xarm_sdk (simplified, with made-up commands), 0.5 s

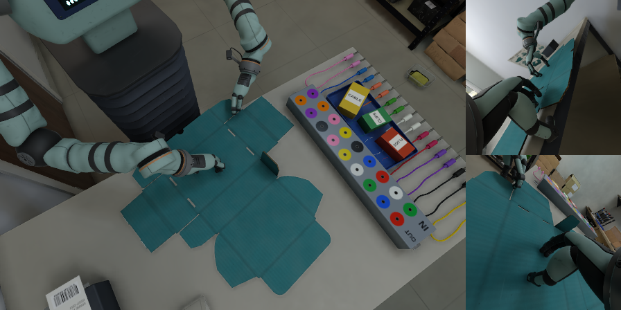R 432 -35 15, 1 0 -100, 51 86 0, 44, tips 12 11 104, 18 67 105, 4 68 105. L 337 163 -4, 23 -35 -91, -50 76 -41, 29, tips 13 -11 91, 13 -68 92, 5 -36 62. Base. Camera 638 -114 697, -26 22 -94, 66 75 0
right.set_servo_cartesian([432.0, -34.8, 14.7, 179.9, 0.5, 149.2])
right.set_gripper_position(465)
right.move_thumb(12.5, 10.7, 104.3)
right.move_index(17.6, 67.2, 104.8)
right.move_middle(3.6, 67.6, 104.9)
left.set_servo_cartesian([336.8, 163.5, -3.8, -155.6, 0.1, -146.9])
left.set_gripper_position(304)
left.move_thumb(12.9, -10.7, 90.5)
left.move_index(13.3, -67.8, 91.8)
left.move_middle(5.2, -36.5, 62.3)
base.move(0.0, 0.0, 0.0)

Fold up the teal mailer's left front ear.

right.set_servo_cartesian([430.2, -36.1, 1.1, 180.2, 0.3, 149.2])
right.set_gripper_position(287)
right.move_thumb(16.4, 20.7, 103.4)
right.move_index(17.5, 64.5, 105.7)
right.move_middle(3.2, 65.7, 106.1)
left.set_servo_cartesian([338.9, 142.0, -6.2, -155.8, 0.1, -146.8])
left.set_gripper_position(302)
left.move_thumb(12.7, -10.7, 90.5)
left.move_index(13.1, -67.8, 92.1)
left.move_middle(5.1, -35.8, 62.3)
